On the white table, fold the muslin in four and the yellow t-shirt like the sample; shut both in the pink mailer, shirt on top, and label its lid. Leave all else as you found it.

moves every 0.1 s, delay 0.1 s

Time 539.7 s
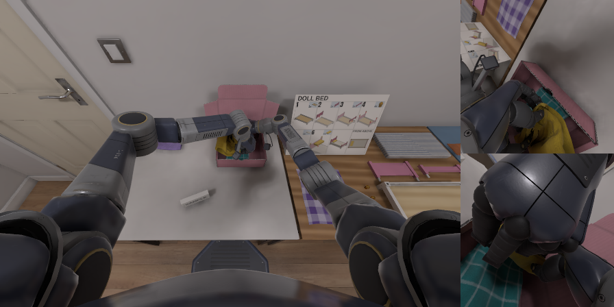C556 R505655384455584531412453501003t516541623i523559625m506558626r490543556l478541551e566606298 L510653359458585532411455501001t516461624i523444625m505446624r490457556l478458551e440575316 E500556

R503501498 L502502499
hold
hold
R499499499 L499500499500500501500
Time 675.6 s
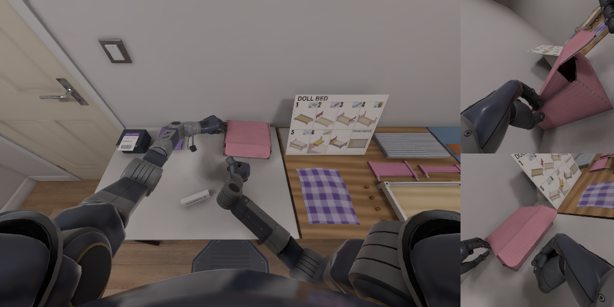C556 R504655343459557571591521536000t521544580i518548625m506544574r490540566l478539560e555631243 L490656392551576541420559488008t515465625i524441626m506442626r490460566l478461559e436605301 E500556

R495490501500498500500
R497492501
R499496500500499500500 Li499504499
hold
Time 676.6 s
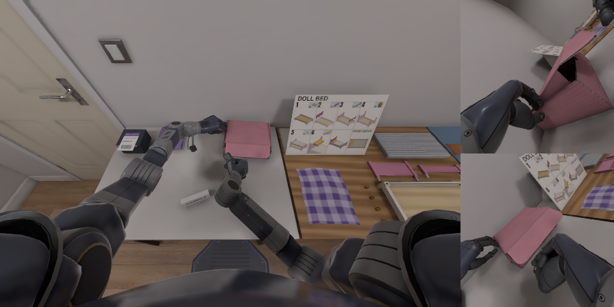C556 R501650343457557570590521539000t521544580i518548625m506544574r490540566l478539560e553631244 L490656392551576540420559488008t515465625i524441626m506442626r490460566l478461559e436605301 E500556

R501499505
R501500506 Li500505499
R502500507
R502500508
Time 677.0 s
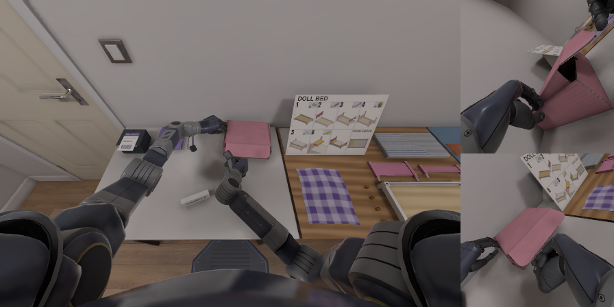C556 R501650345457557570590521539000t521544580i518548625m506544574r490540566l478539560e552631245 L490655392551576541420559488008t515465625i524441626m506442626r490460566l478461559e436605301 E500556

R501501508 Li499505498
R501501509
R501501510i499502501
R501501510
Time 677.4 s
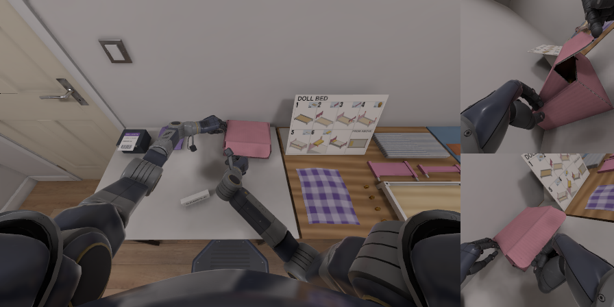C556 R502651348457558569590521539000t521544580i518546624m506544574r490540566l478539560e551631247 L490655393550576541421559487008t515465625i524441626m506442626r490460566l478461559e436605302 E500556

R501501509
R501501509
R500501509
R500501509 L501508497
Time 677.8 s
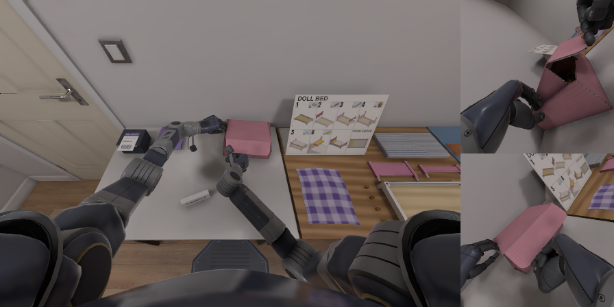C556 R502652352457558569590521539000t521544580i518546624m506544574r490540566l478539560e550631248 L490656393551576541421559488009t515465625i524441626m506442626r490460566l478461559e436605301 E500556

R501501509 Li499507498
R501501509
R501501509 L501508496i499507497
R501501509i499504501
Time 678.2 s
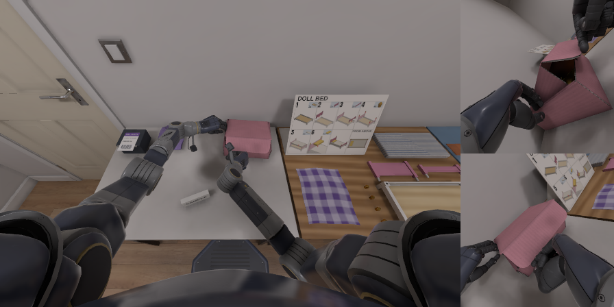C556 R502652355457557569590521539000t521544580i518545624m506544574r490540566l478539560e548631250 L490656393551576541421559488009t515465625i524441626m506442626r490460566l478461559e436604302 E500556

R501501509
R501500509 Li500508498
R501500508i499505502
R500500505i499506502 L501509496i499509498
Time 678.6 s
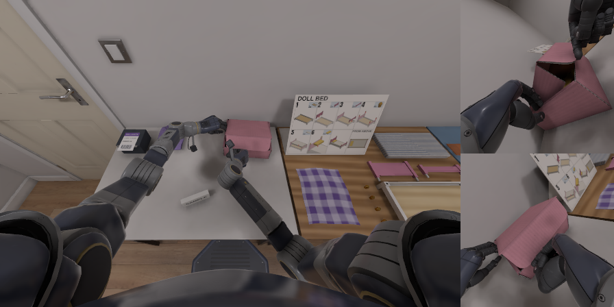C556 R503653358457557569590521539000t521544580i518546623m506544574r490540566l478539560e547631251 L491656393550576541420559488009t515465625i524440625m506442626r490460566l478461559e436604301 E500556

R500500503
R501499502i499504501 L500509496
hold
Ri499504501 Li499509497
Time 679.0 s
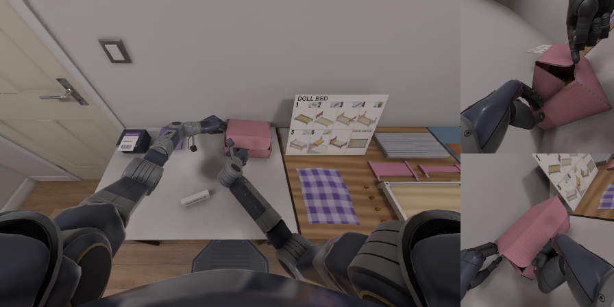C556 R503653360457557569590521539000t521544580i517548624m506544574r490540566l478539560e546631253 L491656393551576541421560488008t515465625i524441626m506442626r490460566l478461559e436604302 E500556

hold
Ri499503501
Ri499501501
R501498501500499500500 Li499509497
R502497500500498500500i500498499
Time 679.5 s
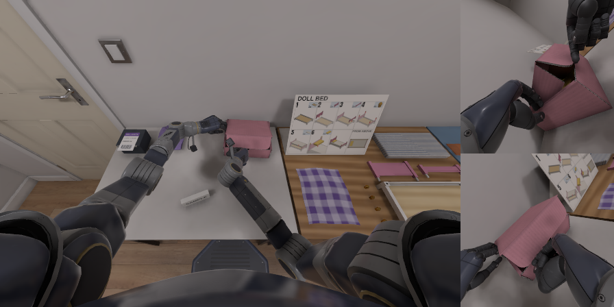C556 R503653360457557569590521539000t521544580i517548624m506544574r490540566l478539560e546631252 L491656393551576541421560488008t515465625i524441625m506442626r490460566l478461559e436604302 E500556

R503496499500497500500i500499499
R502495497499497500500i500499499 Li498509497
R501494497499496500500 L500509496
R501493496500496500500
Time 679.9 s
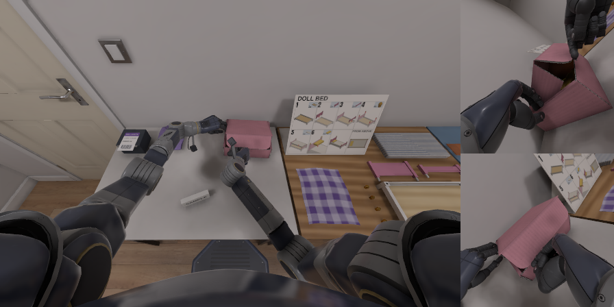C556 R503651359454558567588521542000t521544580i518544623m506544574r490540566l478539560e548631251 L491656393551576541421560488008t515465625i524441625m506442626r490460566l478461559e436604302 E500556

R500493495500497501500
R500493495499497501500i500500501 L500508497i499510497
R500492496499496500500 Lm500499500
R500491497499496500500i500497499
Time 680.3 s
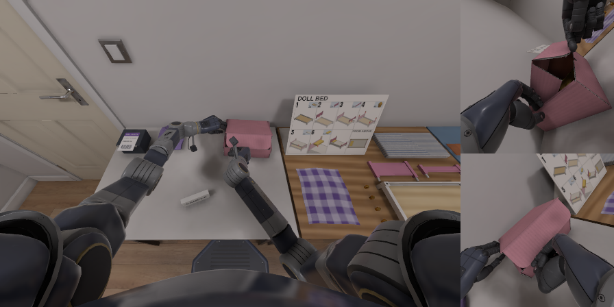C556 R503649357450558564586522546000t521544580i518544623m506544574r490540566l478539560e549631249 L491656393551576541421560488008t515465625i523441625m506442625r490460566l478461559e436604302 E500556

R501491497499497500500i500500499
R501491498499497500500 L500509496
R501491499500497500500i500501500
R501493502500497500500
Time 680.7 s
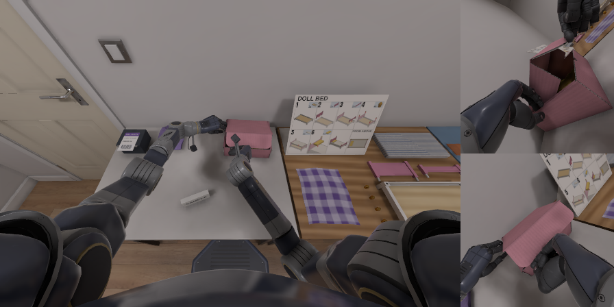C556 R503645356447559561583523551000t521544580i518541621m506544574r490540566l478539560e550631248 L491656393551576541421560488008t515465625i524442625m506442625r490460566l478461559e436604302 E500556

R501494505 Lm501498500
R500496506499499500500i500500501
R500498504
R500499503500499500500
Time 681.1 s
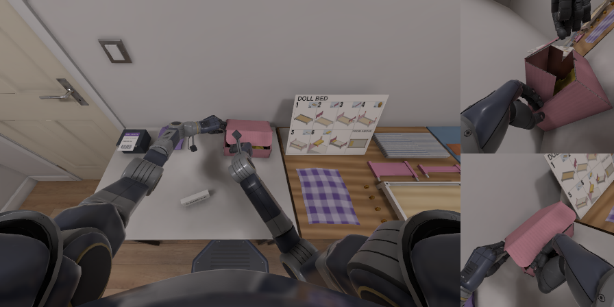C556 R503642357445560559582523553000t521544580i519540621m506544574r490540566l478539560e549631250 L490656393551576541421560488008t515465625i524442626m506442625r490460566l478461559e436604302 E500556

Ri500500499
Ri499503500
Ri499503501
R500500500i499506502
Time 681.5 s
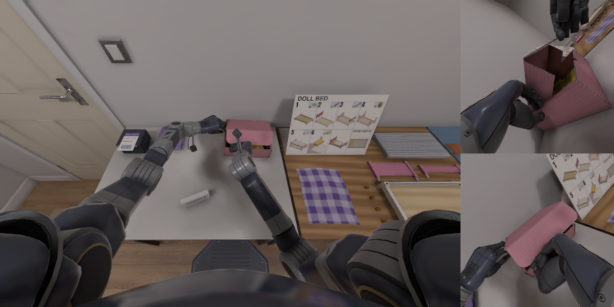C556 R504642357445560558581523554000t521544580i519539621m506544574r490540566l478539560e549631250 L490656393551576541421560487009t515465625i524441626m507441625r490460566l478461559e436604302 E500556

R501499498 Li498510496
R500499496i499504502 Lm499500500
R500499494501500500500i499504502
R500498492
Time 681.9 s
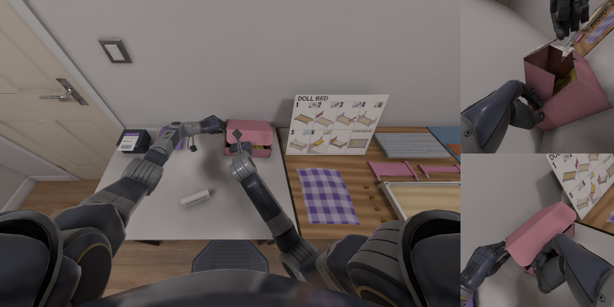C556 R503641357445560558581523554000t521544580i518543622m506544574r490540566l478539560e549631249 L491656393551576541421560488009t515465625i524441625m507441625r490460566l478461559e436604301 E500556

R499497490501500501500i500499500
R499497489i500501501 Lm501500501
R499498489501500500500i500502501
R499498489501500500500
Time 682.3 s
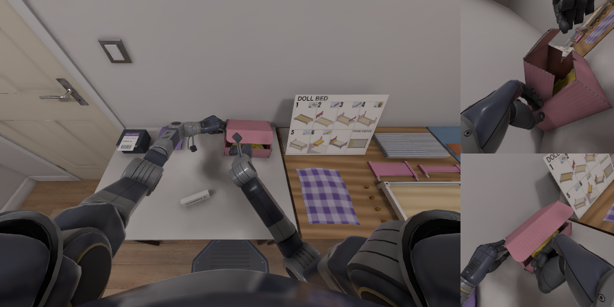C556 R503640353444558559581523554000t521544580i518545624m506544574r490540566l478539560e551631247 L491656393551576541421560488008t515465625i524441625m506442625r490460566l478461559e436605301 E500556

R499498490501500500500
R500497492 Li498510497
R500495495501500500500
R500493498
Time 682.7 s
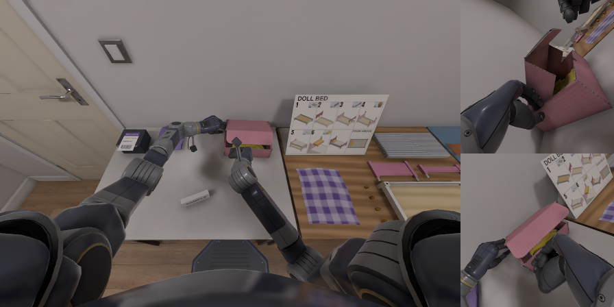C556 R503639349444558560581522554000t521544580i518547624m506544574r490540566l478539560e553631244 L491656392551576541421560488008t515465625i524442625m507442626r490460566l478461559e436605302 E500556

R500493499 Lm500499500
R500494500
R500496500
Lm500499500
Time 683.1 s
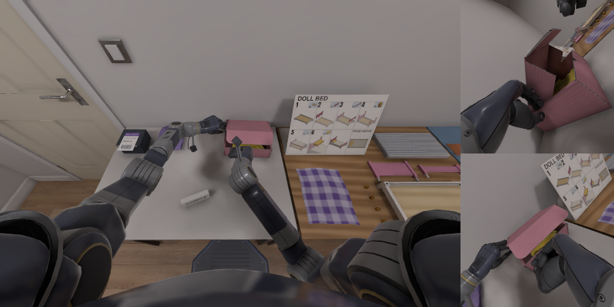C556 R503636348444557560581521555000t521544580i518547624m506544574r490540566l478539560e553631244 L491656392551576541421560488008t515465625i523442625m506442626r490460566l478461559e436605302 E500556

R500500500
hold
Lm500499500
R500499500
R500498500500501500500 Lm500498500
R501497501500502500500 Li499511496
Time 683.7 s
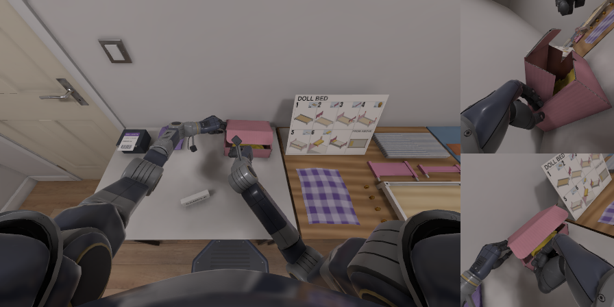C556 R503636348444557560581521554000t521544580i518547624m506544574r490540566l478539560e553631245 L491656392551576541421560488008t515465625i523441625m506442625r490460566l478461559e436605302 E500556

R501495502500502500500
R500494503500503500500
R500493504500504501500
R500495505500504500500
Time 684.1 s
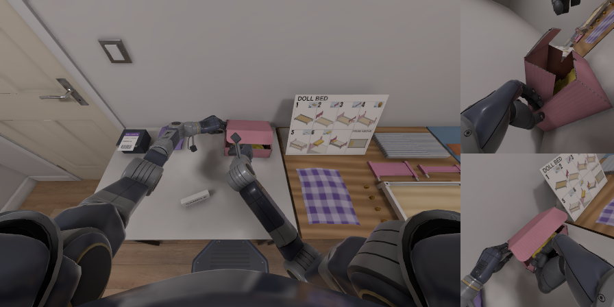C556 R503633349447557563583522551000t521544580i518547624m506544574r490540566l478539560e551631247 L491656393551576541421560488008t515465625i524442625m506442625r490460566l478461559e436605302 E500556

R500496506500504500500
R500497506500504500500
R501498507500504500500
R501500509500505500500 Li497511496
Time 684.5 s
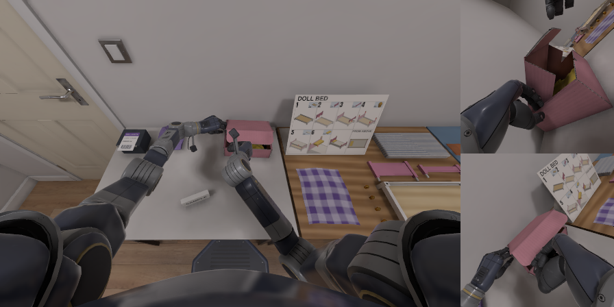C556 R503632352451557566586522546000t521544580i518547624m506544574r490540566l478539560e549631250 L491656393551576541421560488008t515465625i524442625m506442625r490460566l478461559e436605302 E500556

R501502510500505500500
R500502509500504500500
R500503507500504500500 Lm500498501
R501506504 L500509498
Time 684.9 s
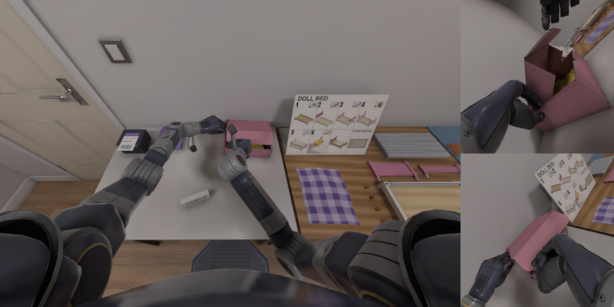C556 R503633356455557569589522540000t521544580i518547624m506544574r490540566l478539560e546630254 L491656392551576541421560488008t515465625i523441625m506442625r490460566l478461559e436605301 E500556

R501509502
R501511502i500499500 Li499511496
R501512502i500499500
R501512502
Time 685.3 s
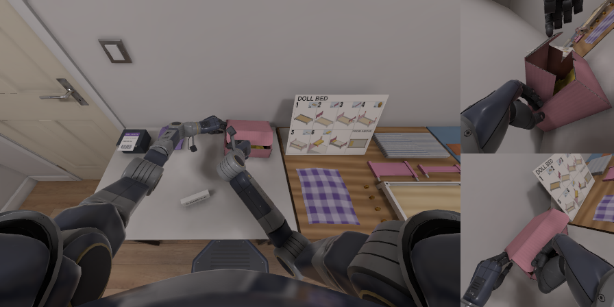C556 R503636358456557570590522539000t521544580i518546624m506544574r490540566l478539560e545630254 L491656393551576541421560488008t515465625i523441625m506442625r490460566l478461559e436604302 E500556

R500511503i499503501
R500510504 Li498511496
R500510505i499504501
R501509506i499504501
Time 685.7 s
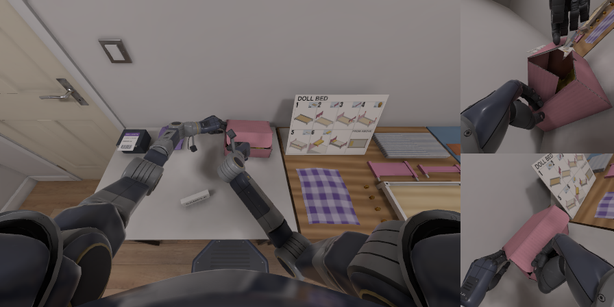C556 R503641359456557570590522539000t521544580i517546624m506544574r490540566l478539560e546630254 L491656393551576541421560488008t515465625i524441625m506442625r490460566l478461559e436604302 E500556

R501509507
R501509508 Lm501497501
R501509508
R501507508 Li499512496
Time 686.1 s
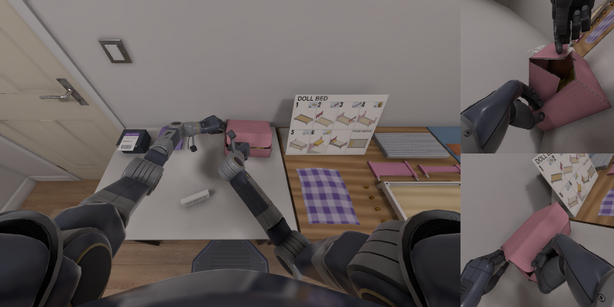C556 R504645362456557569590522539000t521544580i518545623m506544574r490540566l478539560e545630254 L491656393551576541421560488008t515465625i523441625m506442625r490460566l478461559e437604302 E500556

R500506507 Lm500497501
R500504506
R500503505i499506502
R500502504
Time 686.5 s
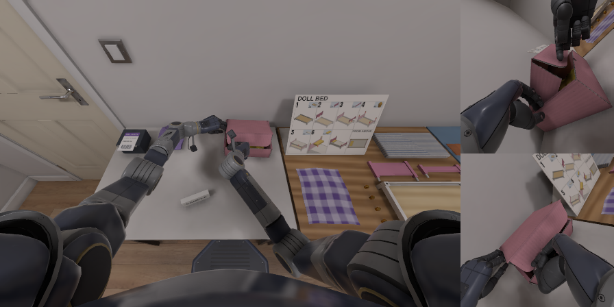C556 R504647364456557570590522539000t521544580i518545624m506544574r490540566l478539560e545630256 L491656393551576541421560488008t515465625i524442625m506442625r490460566l478461559e437604302 E500556

Ri498506502
Ri498507502
R500500501i498507502 Li497512496
Ri498507502
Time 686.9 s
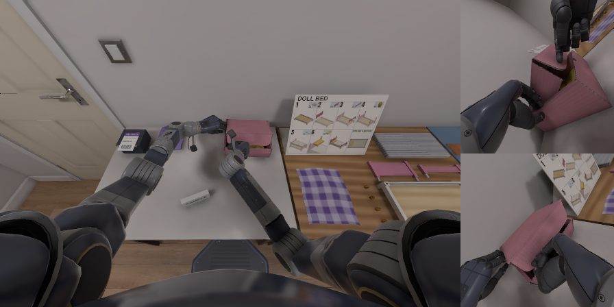C556 R504647365456557570590522539000t521544580i517547624m506544574r490540566l478539560e545630256 L491656393551576541421560488008t515465625i524442625m506442625r490460566l478461559e437604302 E500556

Ri498507502 Lm500496501
hold
R501501501 Li498512495
R501501502
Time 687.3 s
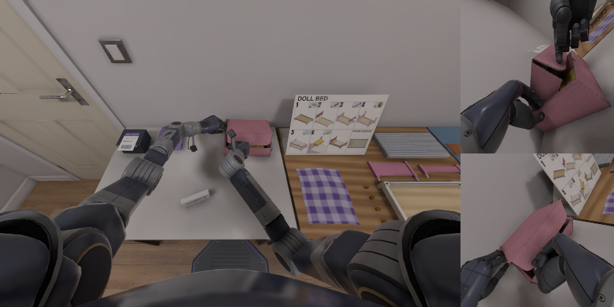C556 R504647365456557569590522539000t521544580i517548625m506544574r490540566l478539560e544630256 L491656393551576541421560488008t515465625i523441626m506442625r490460566l478461559e437604302 E500556

R500502503
R500502503 Li499513495
R500503502 L500509497m501497501
R500504502
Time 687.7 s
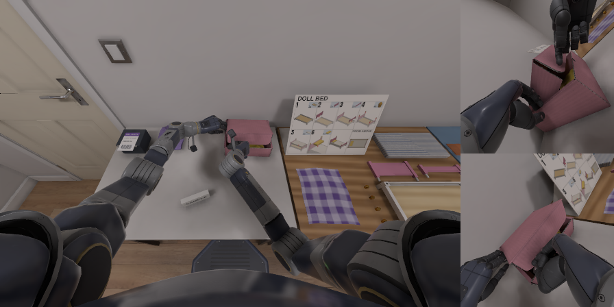C556 R504648366456557569590522539000t521544580i517549625m506544574r490540566l478539560e544630256 L491656393551576541421560488009t515465625i524441625m506442625r490460566l478461559e437604302 E500556

R500506502 L501510496i498513495
R501507501
R501506501i499504501
R500506500 Li497514496
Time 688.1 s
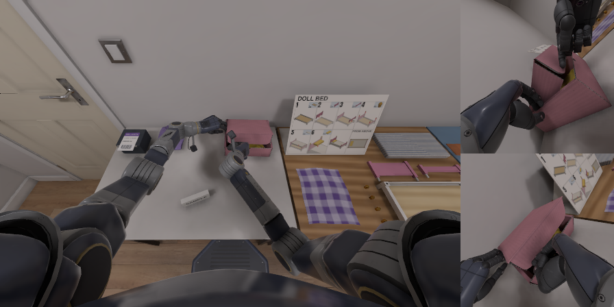C556 R504651366456557569590522539000t521544580i517549625m506544574r490540566l478539560e544630256 L491656393551576541421560488008t515465625i524441625m507442625r490460566l478461559e437604302 E500556

R500507500i499503501 Lm500496502
R500507499 Li497514495
R500506500
R500505500
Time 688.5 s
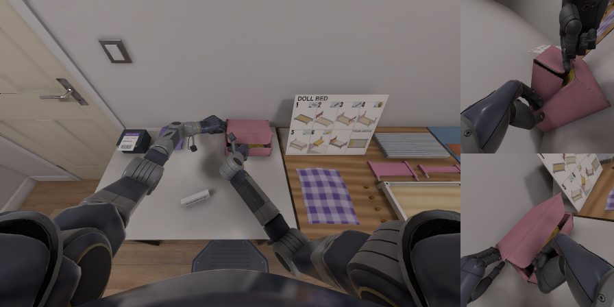C556 R504653366456557570590522539000t521544580i517550625m506544574r490540566l478539560e545630256 L491656393551576541421560488008t515465625i523442626m506442626r490460566l478461559e437604302 E500556

R500504500
Ri500501500 Lm500497501
Ri499500500 L500509496
R500500500
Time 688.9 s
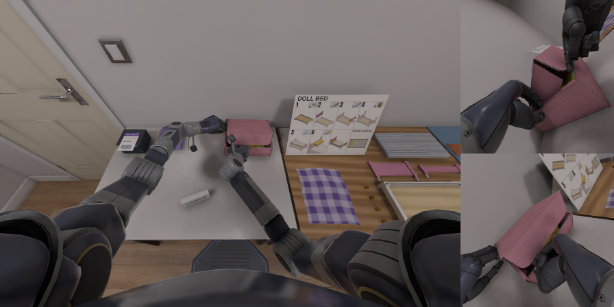C556 R504655366456557570590522539000t521544580i517550625m506544574r490540566l478539560e545630256 L491656393551576541421560488008t515465625i523442626m506442626r490460566l478461559e437604302 E500556

Lm501497500
hold
Ri500499499 Li499513494
R500499499499500500500i500498499
R501499498498500500500
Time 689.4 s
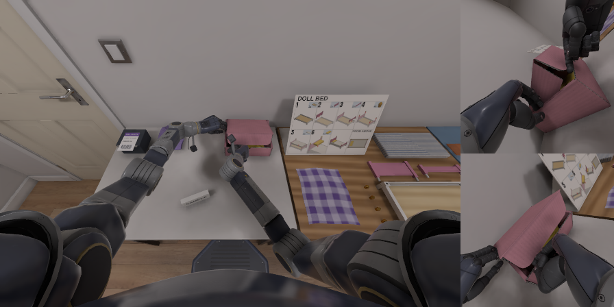C556 R504655366456557570590522539000t521544580i517549625m506544574r490540566l478539560e545630255 L491656393551576541421560488008t515465625i524442626m506442625r490460566l478461559e436604301 E500556

R501497495497501500500i499504501
R501496492495502500500 Li497514495m500496502
R500495491494502500500
R500494490494502500500i499504501
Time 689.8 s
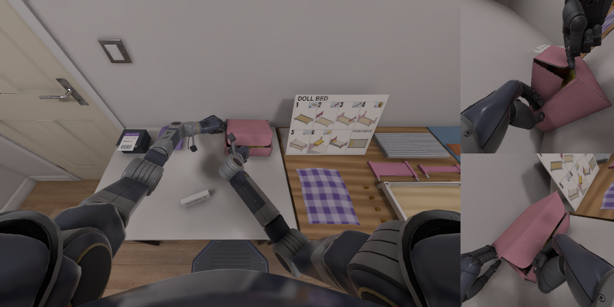C556 R504654363457560567590524536000t521544580i517549625m506544574r490540566l478539560e545630255 L491656393551576541421560488008t515465625i525441625m507442625r490460566l478461559e436605301 E500556

R501493490494502500500i500497499 L500510496m500496501
R501493490494502500500
R500493492494502500500i501495498e493499502
R499492492494502500500i500501500 Li496515494
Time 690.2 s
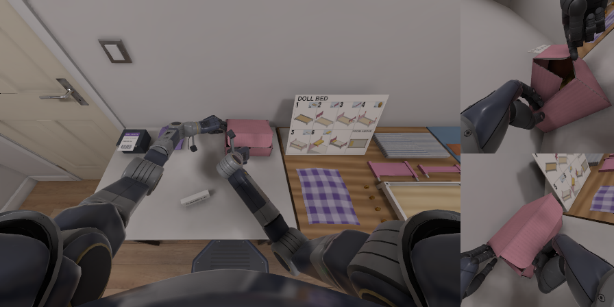C556 R504651359459566563591527531000t521544580i517548624m506544574r490540566l478539560e544630256 L491656393551576541421560488008t515465625i525441625m506441625r490460566l478461559e437604302 E500556

R499492492494502501500i501496499
R500493491494502501500i500500501
R499492490494502500500i501494498
R498492490494502500500i500499500
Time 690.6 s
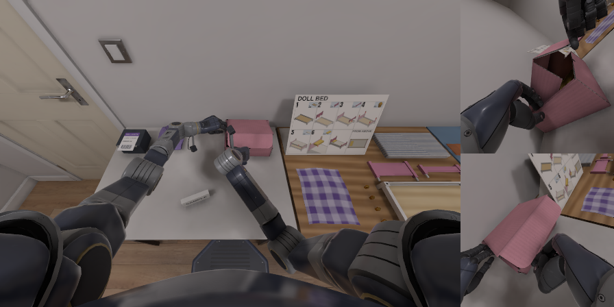C556 R504648355460571558592530526000t521544580i518546624m506544574r490540566l478539560e541629258 L491656393551576541421560488009t515465625i524441625m506441625r490460566l478461559e437604302 E500556

R498491491495502500500i499502501
R498492492495502500500
R498493494496501500500 Lm500497501
R499495496497501500500i500501500 Li497516494
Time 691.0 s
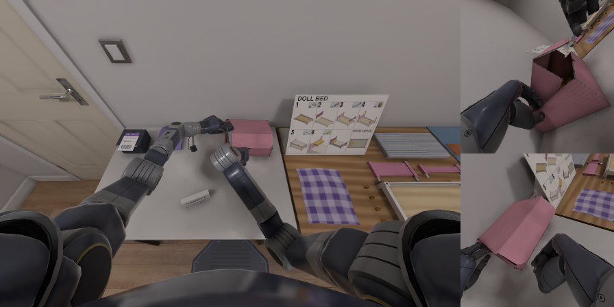C556 R503644351462575554593532521000t521544580i517547624m506544574r490540566l478539560e539628260 L491656393551576541421560488009t515465625i524441625m506441625r490460566l478461559e437604302 E500556

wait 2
Lm501497501
hold
L500509497t500501500i498515494m501495501
L499508497
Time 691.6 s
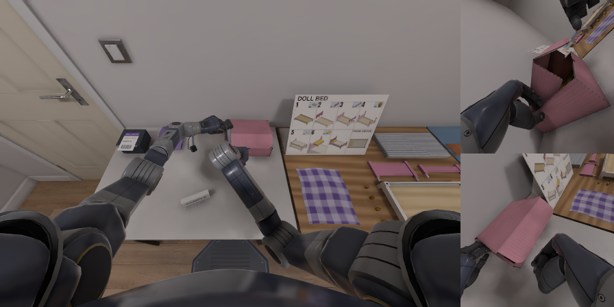C556 R502643350463577552593532519000t521544580i518546624m506544574r490540566l478539560e538628261 L491656393551576541421560488008t515465625i523441625m506442625r490460566l478461559e437604302 E500556

L497506496t500504500i498512495m501492501
L494503495t500503500m501491502
L491500493t500503500i498511495m500491502
L492499493500499501500t500503500i498509495m500490501
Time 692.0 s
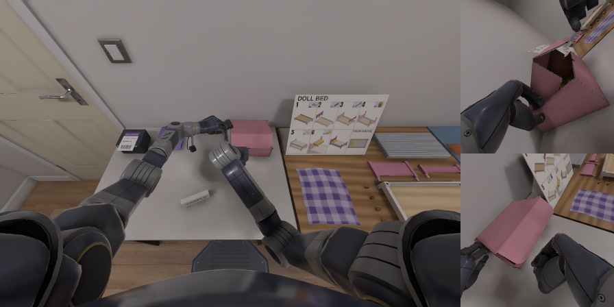C556 R502643349463577552593532519000t521544580i518546624m506544574r490540566l478539560e537628260 L489656392550576540420559487013t515468625i524439626m507439625r490460566l478461559e435606300 E500556

L495500493500498500500m500490501
L498501492500497500500t500504500i499506496m501487501
L499501491500497500500i499506496m501488501
L500503490500497499500t500504500i500496500m501490501
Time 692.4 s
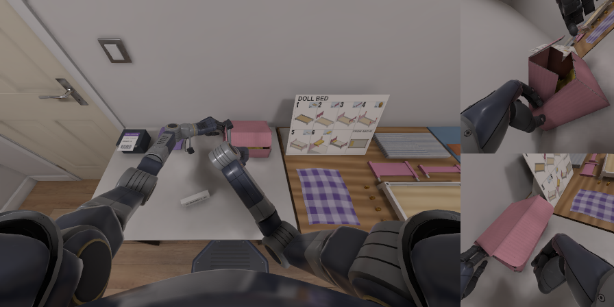C556 R502643349463577552593532519000t521544580i518546624m506544574r490540566l478539560e538628260 L487655389550576542421560485019t515471625i522442623m506432625r490460566l478461559e431610294 E500556

L500501491501496498500t500504500i501487504m500494500
L500502492501496499500t500505500i501486504m500495500
L500502493500496499500i501490502
L502503494500497499500i501493501m500504500
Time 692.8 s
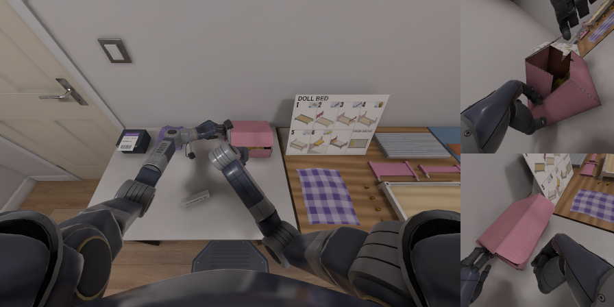C556 R502643349463577552593532519000t521544580i518546624m506544574r490540566l478539560e538628260 L486657386549575545423561481033t515476625i523434625m507422626r490460566l478461559e430615287 E500556

L502503495500498499500m499507500
L502503497
L502503498
hold
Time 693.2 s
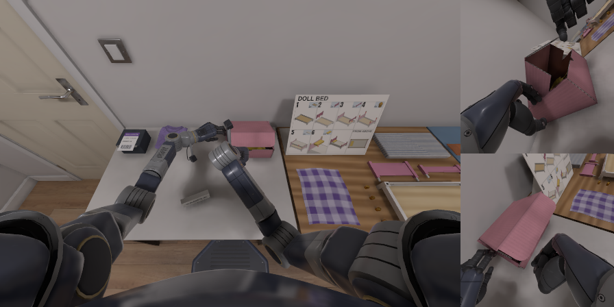C556 R502643349463577552593532519000t521544580i518546624m506544574r490540566l478539560e538628260 L487658384548574546425562478036t515478625i524427626m506427626r490460566l478461559e430617285 E500556

Li500501500
hold
Li501502500
hold
L502499498
L502497498i501502500
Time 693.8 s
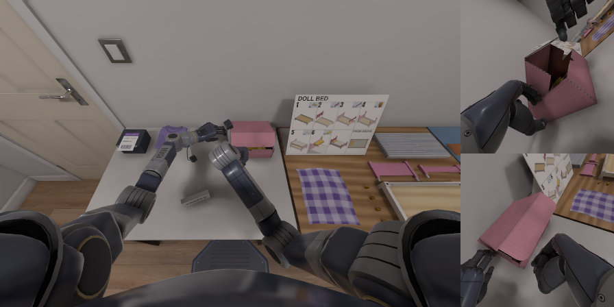C556 R502643349463577552593532519000t521544580i518546624m506544574r490540566l478539560e538628260 L487658384548574547425563478036t515478625i524427626m506428626r490460566l478461559e430617285 E500556

L503496499
L504497499i500501500
L504499499
L504501498
